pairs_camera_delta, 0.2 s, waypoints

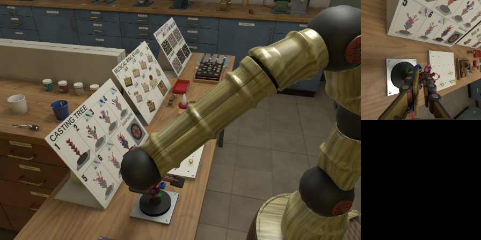R -98 163 803, -9 26 96, 20 -94 27, 7. Base. Camera 1594, 0 -84 -55

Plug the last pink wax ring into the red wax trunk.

position x=+1 y=+1 z=+3 grip=-7 | base forward=+0 left=+0 turn_left=+0.0
